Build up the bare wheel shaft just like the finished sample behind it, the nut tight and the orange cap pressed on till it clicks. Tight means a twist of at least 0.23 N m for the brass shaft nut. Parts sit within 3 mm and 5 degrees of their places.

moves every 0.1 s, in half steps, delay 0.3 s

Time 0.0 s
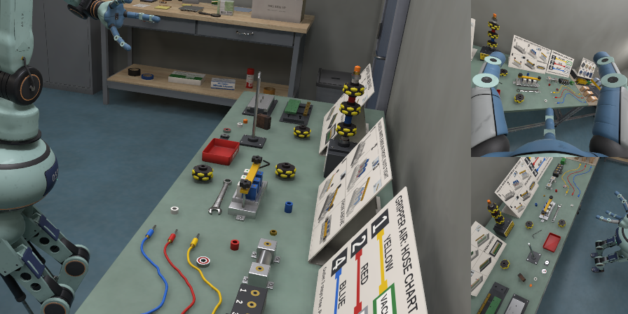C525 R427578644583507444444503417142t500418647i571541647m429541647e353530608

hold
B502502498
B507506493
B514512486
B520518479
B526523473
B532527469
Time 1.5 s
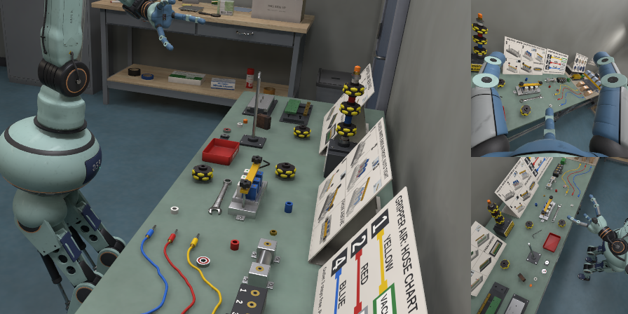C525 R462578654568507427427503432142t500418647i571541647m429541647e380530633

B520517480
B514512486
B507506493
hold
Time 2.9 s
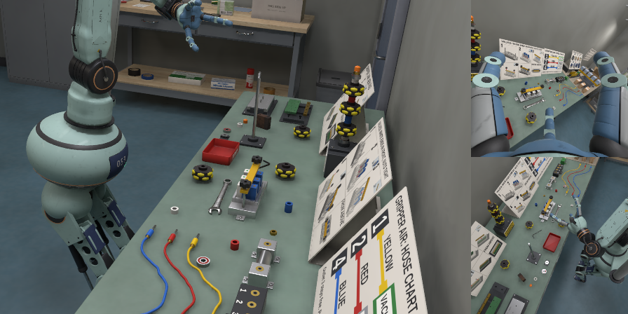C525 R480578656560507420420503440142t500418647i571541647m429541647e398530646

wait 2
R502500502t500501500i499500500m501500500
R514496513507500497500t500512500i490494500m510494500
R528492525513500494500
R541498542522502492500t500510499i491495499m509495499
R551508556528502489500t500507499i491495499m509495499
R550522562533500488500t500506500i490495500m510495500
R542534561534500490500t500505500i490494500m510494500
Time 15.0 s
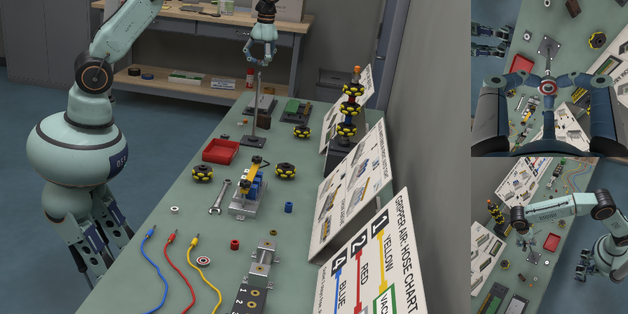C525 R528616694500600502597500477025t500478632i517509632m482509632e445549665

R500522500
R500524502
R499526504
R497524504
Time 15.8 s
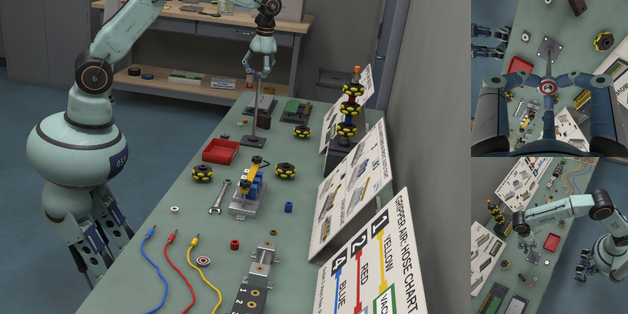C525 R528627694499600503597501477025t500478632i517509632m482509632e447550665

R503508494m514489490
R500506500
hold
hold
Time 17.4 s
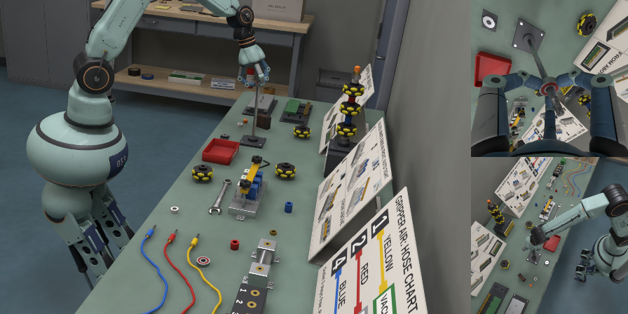C525 R528636693540591491589459478024t500480627i519509632m484511632e434541664

R496598499498500491500t500506501i482489487m515488488
R496608499
R498604500
R498602498
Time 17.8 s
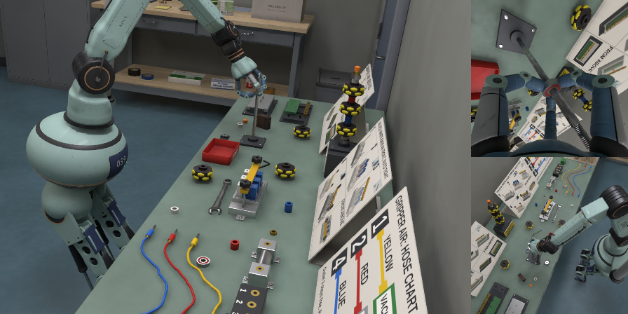C525 R528647693556582486579442481025t500483625i519512633m483513633e434541667

R498600498t500505501m516492488
R498588500
R498572500
R500554500m516492488
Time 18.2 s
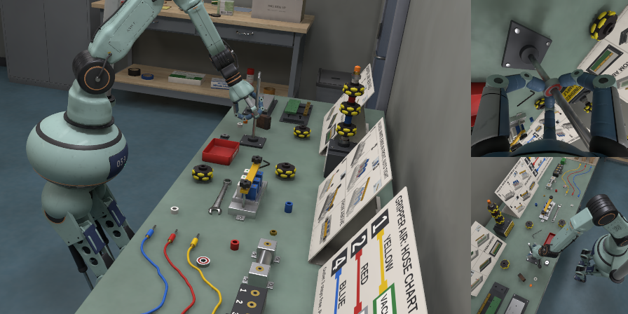C525 R528669693557581486579442481024t500484626i520512633m483510632e445549672

R500540500
R500524500
Ri480487486m516493489
hold
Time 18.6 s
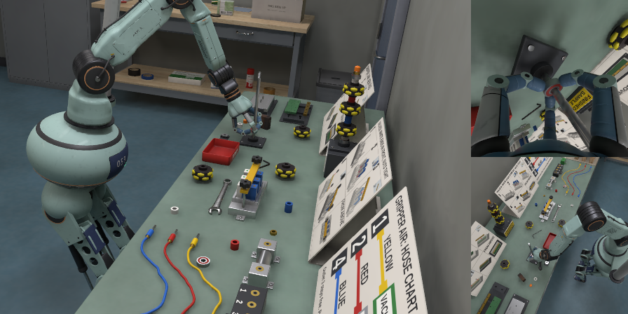C525 R528682693557581486579442481024t500484626i521513633m484511632e453557676

hold
R500506500t500502500i489493494m509496495
R496502499t500499500i499500500m500499500
R489490502t500498500i501501500m498501500
R479474504t500496501i502502499m497501499
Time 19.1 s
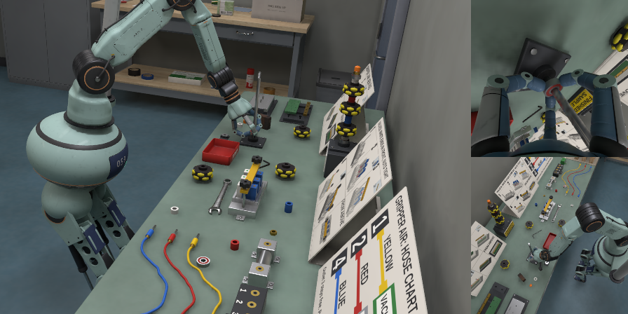C525 R528683693557581486579442481024t500484626i521513633m484512632e454559677

R466454508t500493502i503501498m494503499
R457440510t500492504i502501499
R455436510t500493505i501500500
R457440510t500495504m498500501
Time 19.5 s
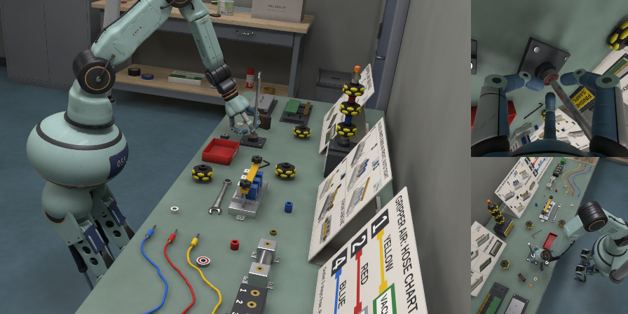C525 R524680694557581486579442481030t500481626i523514633m481513632e451556676

R466452508
R477468506
R489486504
R498496502
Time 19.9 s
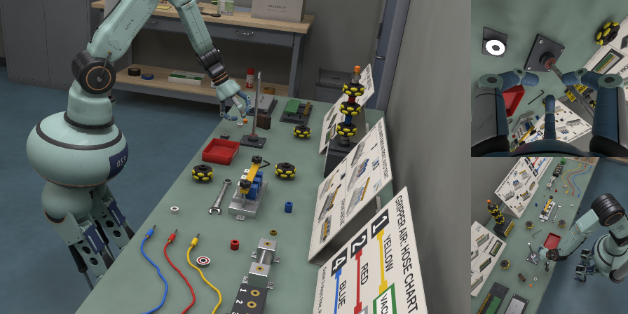C525 R515666696557581486579441481040t500473632i525515633m476515633e440546673

hold
hold
R493500480502500502500t500502500i498498499m503498499
R485500459503500507500t500504499i495497497m505496497
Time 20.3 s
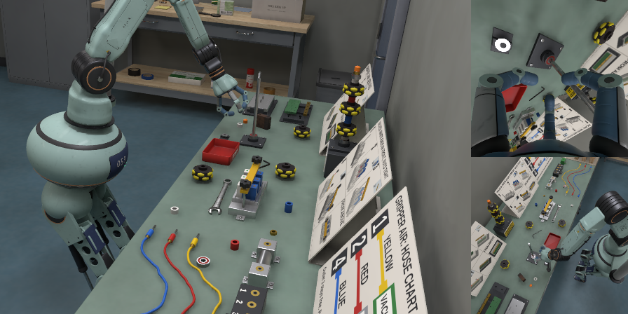C525 R513663697557581486579441481040t500472632i525515633m476514633e436543672

R475498436504500513500t500501501i499499500m501499500
R470498421505500519500t500499501i500500501
R473498424504500521500
R478500433503500519500
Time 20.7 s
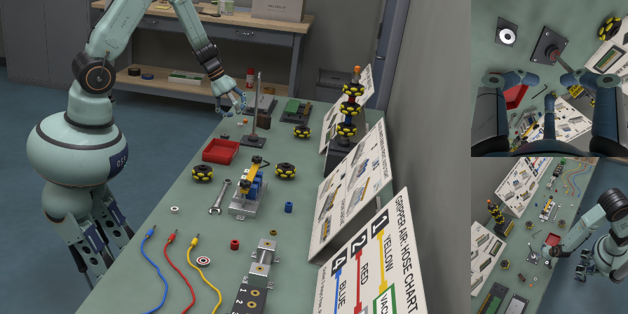C525 R510663691554583487581444480034t500475632i522513631m479512631e434542669

R480500441501500518500
R480500443501500518500
R479500435499502518500
R476500422496502520500
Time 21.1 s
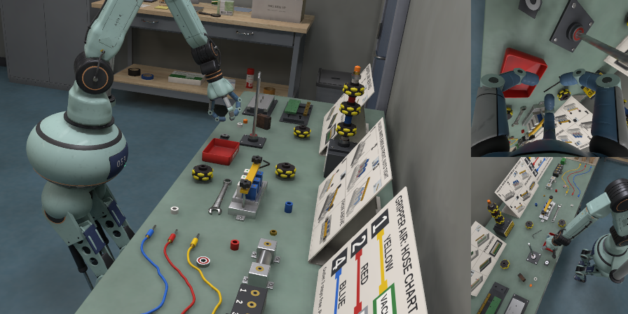C525 R504663675542590490588457479037t500473633i523513633m477513633e429538660

R470498411493502515500
R467498404492502509500
R464498398493502507500
R466498398493500507500
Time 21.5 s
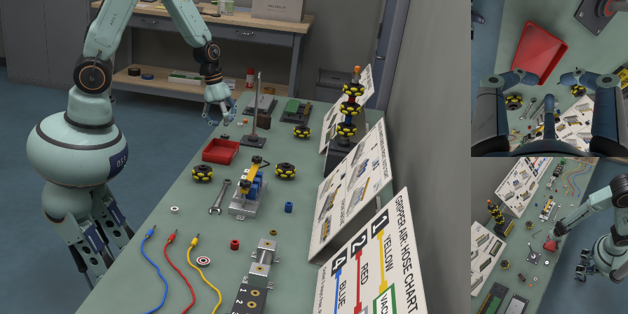C525 R499663659529595488593469479037t500473633i523513633m477513633e427537655

R468498399491500506500
R468498397491502506500
R468498397491502506500
R470498397491502506500
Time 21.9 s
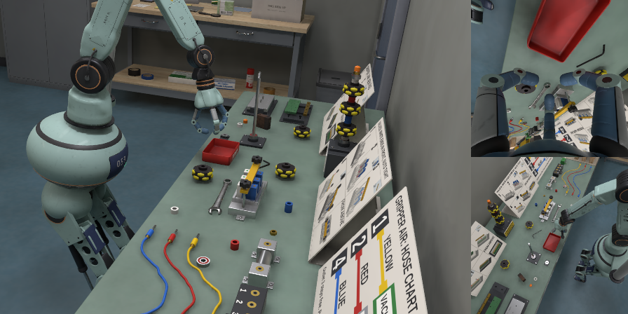C525 R491663637525596484594472480037t500473633i523513633m477513633e422535649

R470500397493502507500
R471500395493502507500
R471502395492502509500
R472504395494502509500
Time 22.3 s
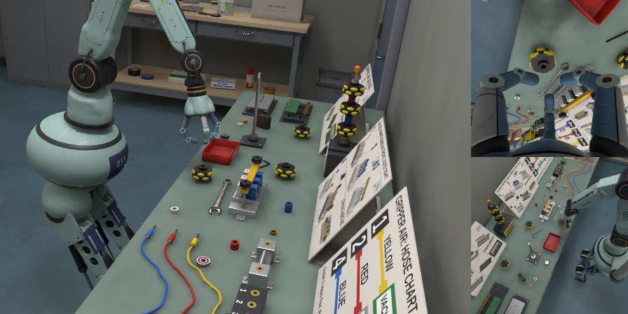C525 R484662614520596478595475480037t500473633i523513633m477513633e420534645

R474506396500502510500
R474508396510500514500
R475512394517500515500
R476520396522500514500
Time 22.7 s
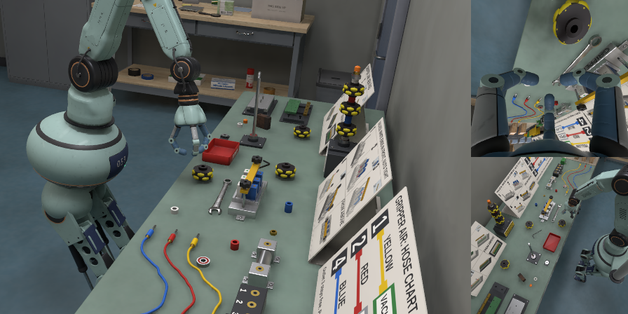C525 R478663591514596476596481479037t500473633i523513633m477513633e422536638

R477534402522500512500
R481544417521500510500
R487544447515500505500
R495538475508500501500
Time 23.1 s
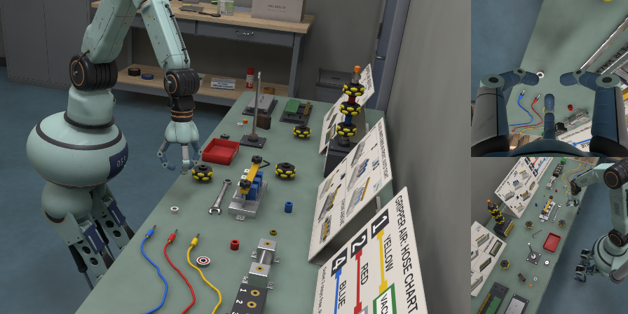C525 R472667568504599490597494477037t500473633i523513633m477513633e428542624

R499522492
hold
hold
R498500502
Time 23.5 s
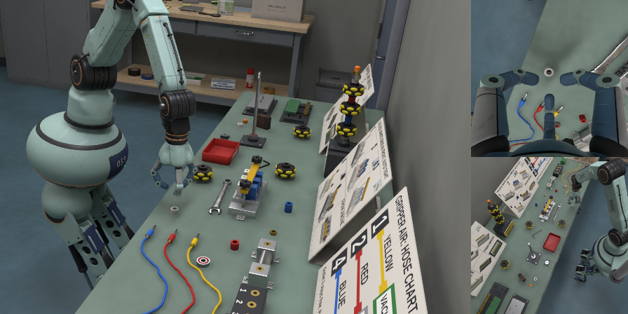C525 R469676559500600500597500477037t500473633i523513633m477513633e433552609

R500504500
R501520496
R501540492
R501558492
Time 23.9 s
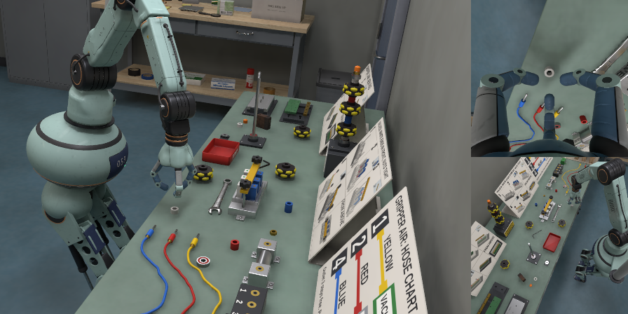C525 R469676559500600500597500477037t500473633i523513633m477513633e433552609

R501564492500500502500
R501550496
R500534500
R500516502
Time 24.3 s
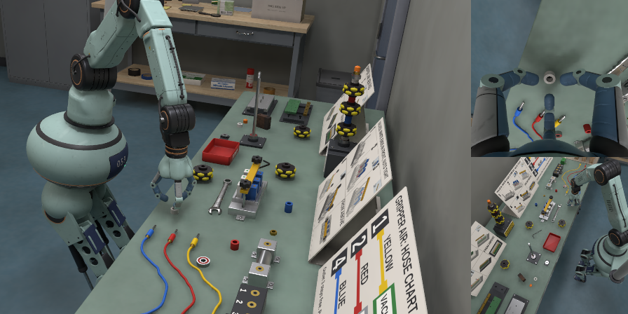C525 R469686557500600500597500477037t500473633i523513633m477513633e436557605

hold
R500502500
hold
Rt500505500i496498500m504498500
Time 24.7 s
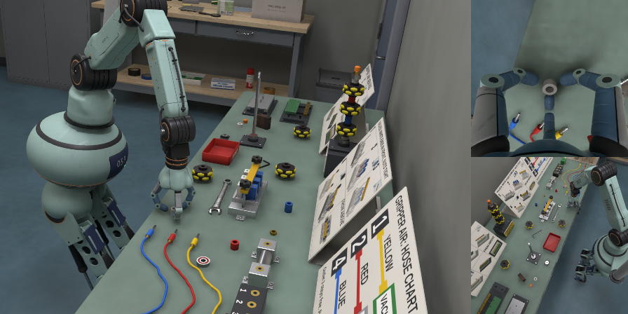C525 R470692557499600500597500477036t500473633i523513632m477513633e439561601

R500500500
Rt500505500i496498500m504498500
R500498500t500503500i496498500m504498500
Rt500503500i496497500m504498500
Rt500503500i496497500m504498500
Rt500504500i496497500m504497500
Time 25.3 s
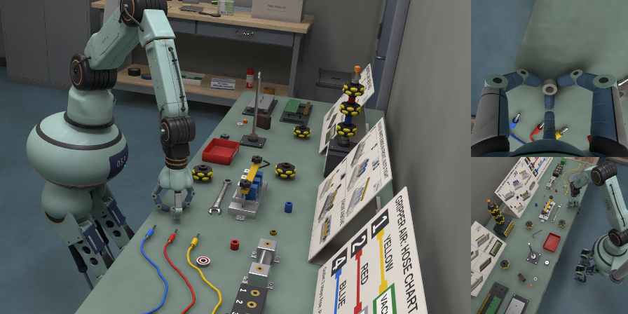C525 R470692557499600500597501477028t500478633i519511632m481511632e439561602

Rt500504500i496498500m504497500
Rt500500499i499500499m501499499
R500492500t500502498i496498497m504498497
R500482500t500504496i494497495m506497495
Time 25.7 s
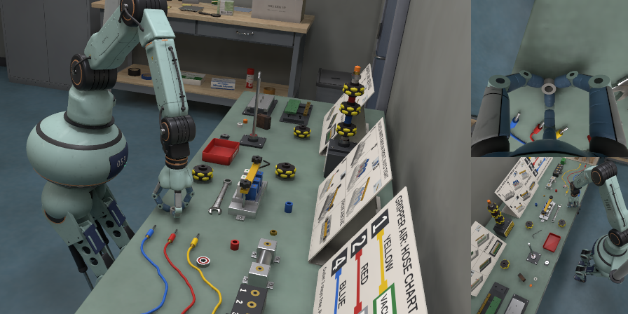C525 R470692557499600500597501477019t500482633i515508633m485509633e439561602

R500470500i493496495m507496495
R500462500
R500464500i494497497
R502472498
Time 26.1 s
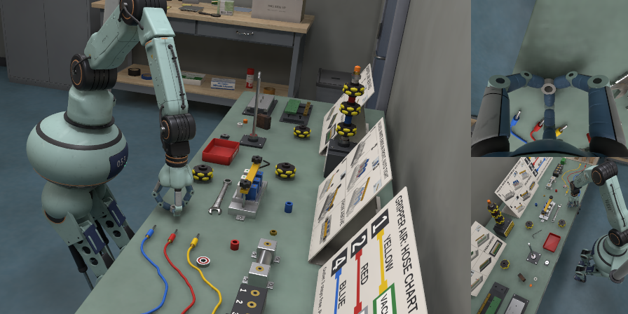C525 R470690557499600500597501477017t500482632i514508632m486508632e438560602

R500486500
R500496500
hold
hold
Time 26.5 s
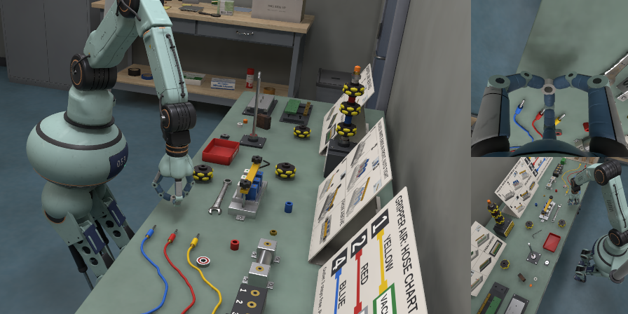C525 R470682557499600500597500477016t500483632i514508632m486508632e436556605

R507490516498500498500t500505497i493496495m508495495
R516478535495500495500t500509495i487493491m513492491
R524466559490500488500t500512493i485491488m516491488
R529458576487500483500
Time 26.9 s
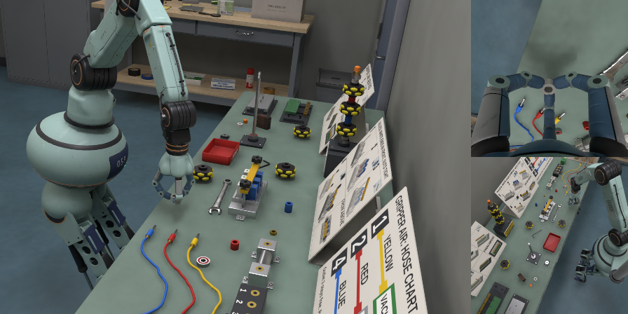C525 R470682557500600500597500477016t500483632i513508632m486508632e436556606

R531452585484500479500
R535450588484500477500m516491487
R534450590488500477500
R536452590493500480500
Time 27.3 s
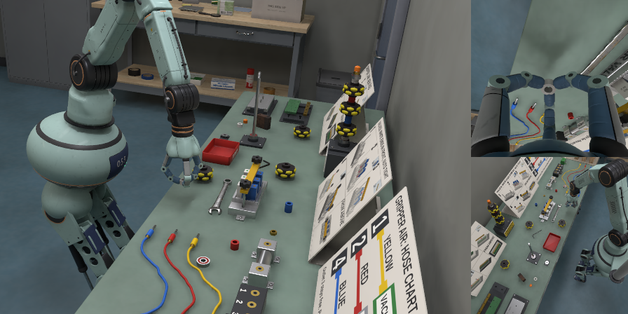C525 R476674571510599491597489478016t500483632i513507631m486508632e433547617

R537452586500498488500
R539452588505498493500
R539452588509498496500
R539452588509498496500
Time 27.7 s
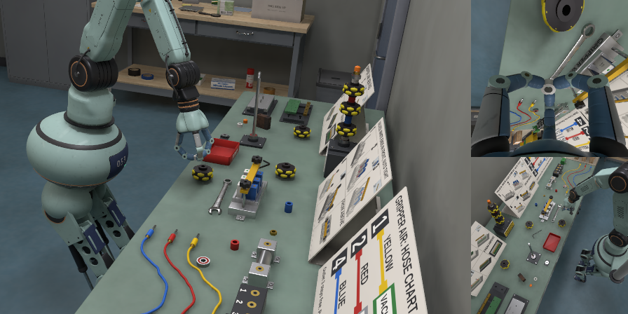C525 R484663590525595483594472479016t500483632i513507631m487508632e424538634

R539452588509498498500
R539452588509498498500
R539454586511498498500
R539456588511498498500
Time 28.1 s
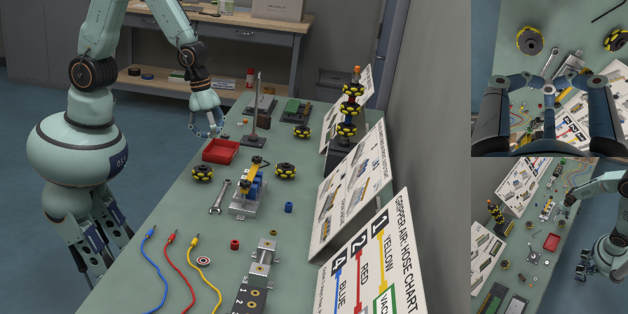C525 R492652610529595487593469479016t500483632i514507631m487508632e417534643

R541454589509498498500
R540454591508498499500
R541456589508498499500
R541456589510498500500
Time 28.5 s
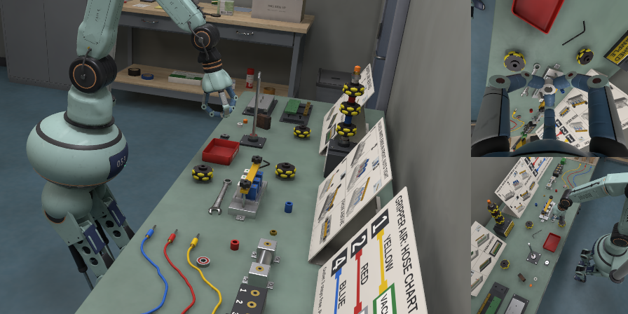C525 R501642630531595493592469478016t500483632i514507631m487508632e412532648

R540456591510498500500
R540458591508498501500
R542460591506498511500
R544460591504500521500
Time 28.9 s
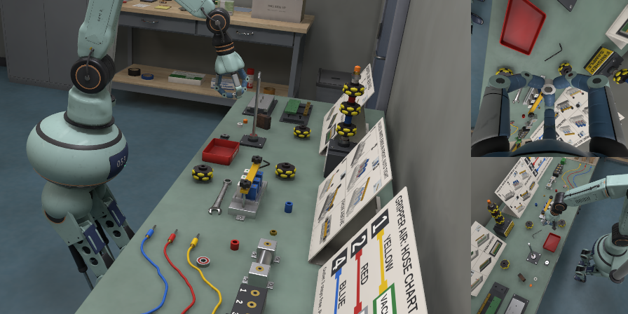C525 R509632649531595499592469477016t500483632i514507631m487508632e412532650

R546462594501500527500
R544466593501498529500
R542472591499498528500
R539478586495500526500
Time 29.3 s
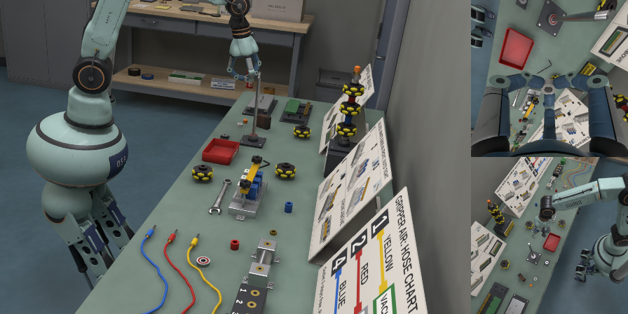C525 R518622670521598502595480476016t500483632i514507631m487508632e421535653

R530492567497500518500
R520502544498500510500
R511504520
hold
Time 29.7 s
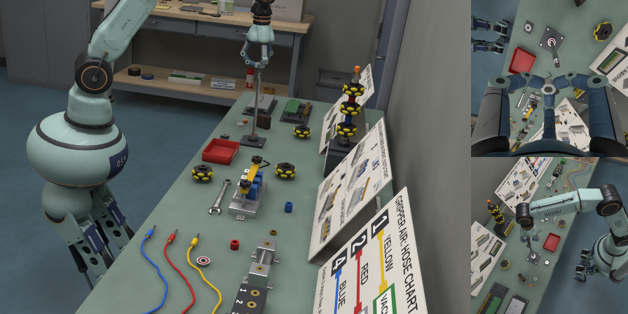C525 R526617689501600499597499477016t500483632i514507631m487508632e441545662

hold
hold
R500512500500500498500
R498522500501500496500
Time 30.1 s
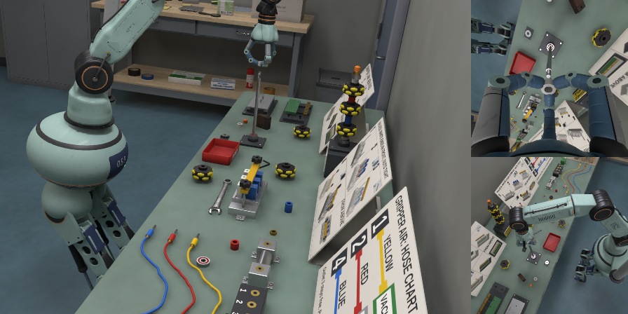C525 R528617693498600499597501477016t500483632i514507631m487508632e447550666

R498522500i484492489m516490486
R500518500
R500522500
R500524502
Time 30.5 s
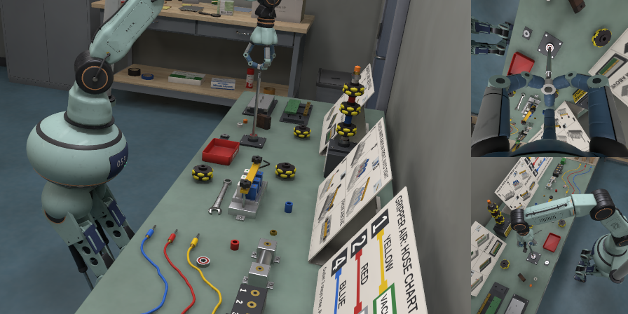C525 R528620693500600499597500477016t500483632i514507631m487508632e446549666

R499526504
R497526504
R500520500
R501512496
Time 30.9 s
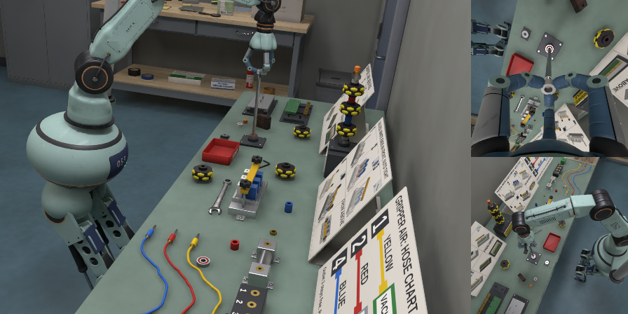C525 R528625694500600499597500477016t500483632i513507631m486508632e446549666

R501508494
R501506492
R503504496
R500506498
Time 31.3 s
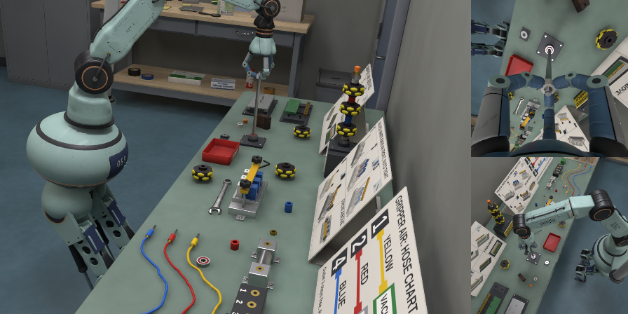C525 R527629693500600499597500477016t500483632i513507631m486508632e447550666

hold
hold
hold
R500504498497500493500
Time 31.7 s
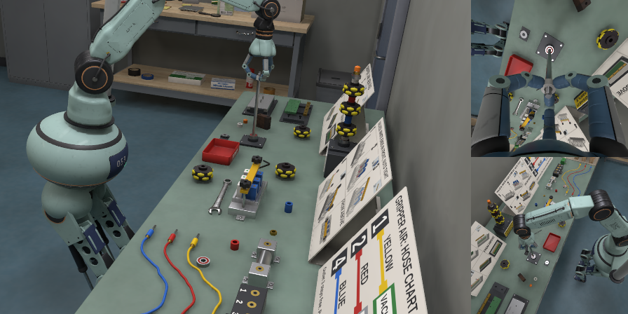C525 R528630693500600499597500477016t500483632i514507632m487508632e447550666

R500510498497500485500
R498514498494500477500
R498518498494500468500
R496522497492500464500
R496526497492500464500
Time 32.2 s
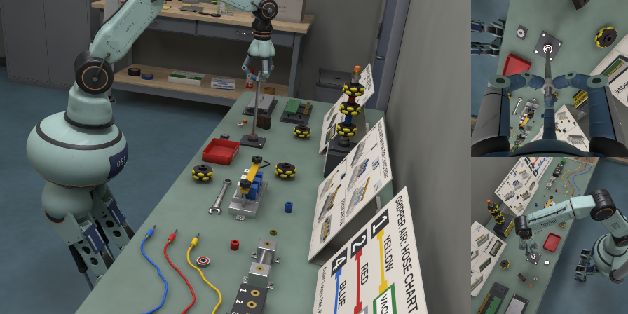C525 R528631693505600498597494477016t500483632i514507632m486508632e445548666

R496524499492500464500
R496526497490500464500t500509495m515489487
R496534497490500464500
R494546499492498466500t500508498i484490487
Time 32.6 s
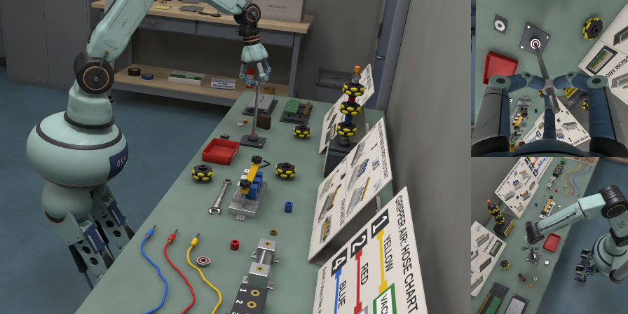C525 R528635693530595492592469478015t500484630i513508632m487508631e436542665

R494566499496498477500
R496586497t500506500i483491486m516487485
R498598498i482492486m517487484
R498598498
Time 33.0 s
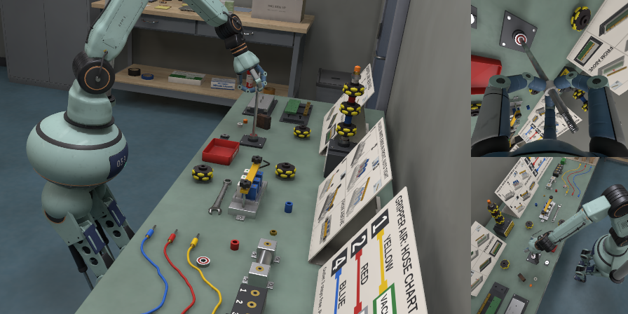C525 R528642694554583487581445481015t500486628i514508632m486509632e432540666

R498596498
R498594498
R498582498t500505500i481494486
R498566498
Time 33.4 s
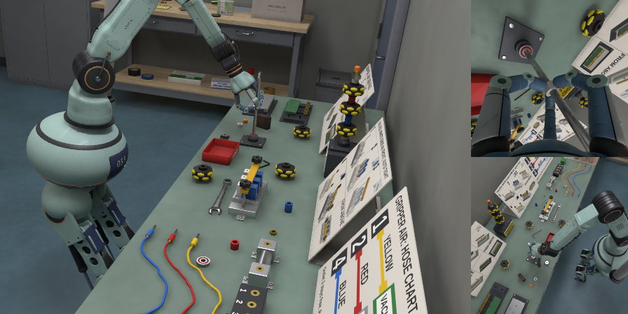C525 R528661694557581487579441481015t500487628i514506632m486510633e442547671

R498548498
R498534498
R498520498t500504501i480494485m518487483
hold
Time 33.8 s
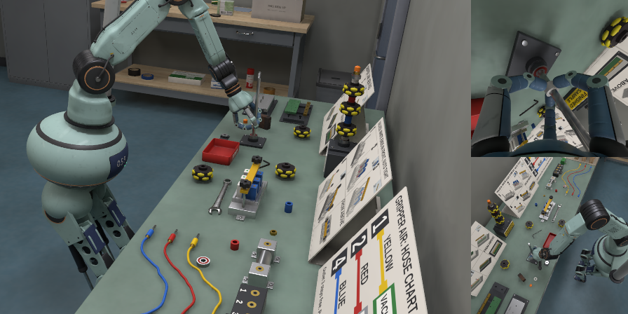C525 R528678694557581487579442481015t500487629i514507632m486510633e451556675

hold
Rt500502501i485494489m514489487
R496500497t500501500i494498497m506496496
R488488500t500499500i501500500m499500500
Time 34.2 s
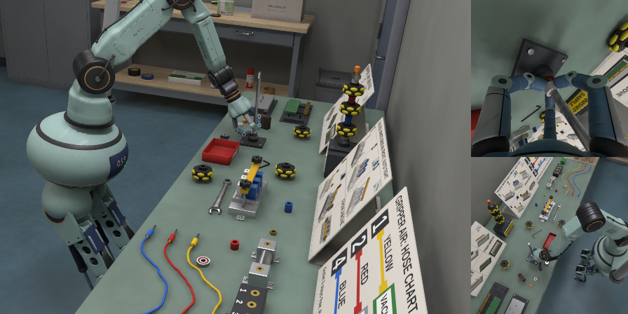C525 R528682694557581487579442482015t500487629i514507632m486510633e453558676

R477472502t500497500i502501500m498501500
R464452506t500494501i503502499m496501499
R455438510t500493502i504504498m495502499
R455436510t500494502m496501499
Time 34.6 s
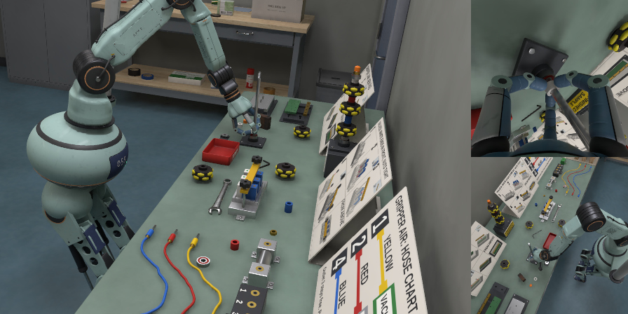C525 R527681694557581487579442481017t500487629i516508634m484511634e452557676

R457440510t500496502i502502500m498500500
R466452508t500497502
R479466506t500498501
R489484502
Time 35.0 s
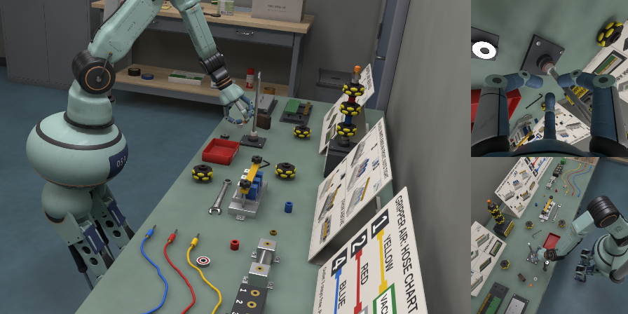C525 R518669696558581487579441481029t500479631i520511632m480513633e442548674

hold
hold
hold
hold
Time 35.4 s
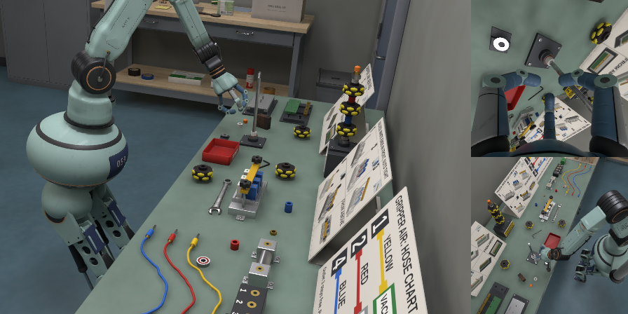C525 R513661697557581487579441481032t500476632i521512633m479512633e435543671

Rt500493506i506503506m494503506
Rt500476514i521512514m479512514
Rt500456515i534520515m466519515
Rt500455507i538522507m462522507
Rt500468500i530518500m470518500
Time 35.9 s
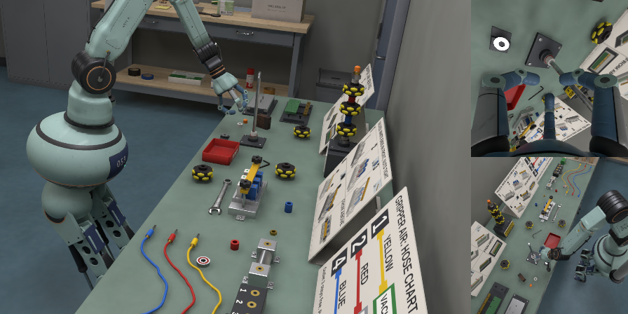C525 R513661697557581487579441481040t500472637i524514637m475514637e435543671

Rt500484497m483510497
hold
hold
hold
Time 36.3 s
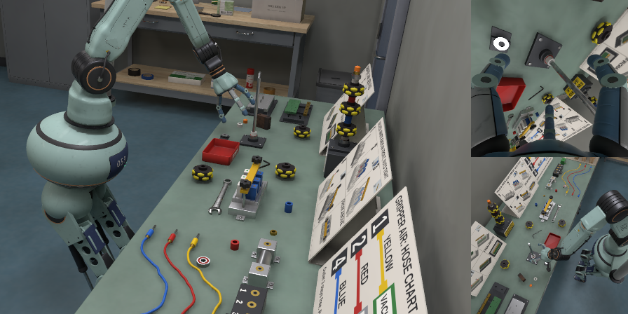C525 R513662697557581487579441481139t500422648i567539648m433539648e435543671

R491492484501498504500t500506501i495497500m505497500
R482484464501494508500t500515501i490494500m511494500
R474480444502490513500t500513500i491494500m510494500
R468478433503490517500t500509499i491495499m510494499
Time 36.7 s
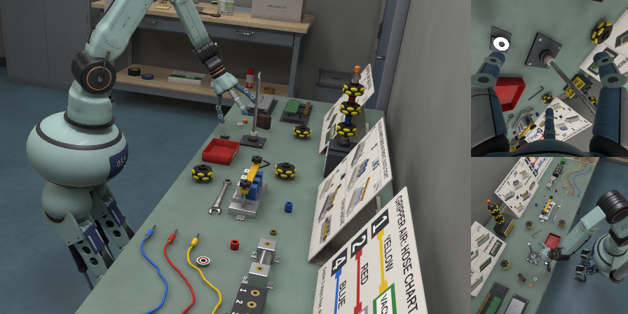C525 R513661697557581487579442482142t500418646i570541647m430541646e435543671

R470480440503490517500t500505500i491495500m510494500
R478486451503492515500t500504500i491495500m510494500
R483490458504494513500t500505500i490494500m510494500
R483490460502492513500t500506500i492495500m504497500
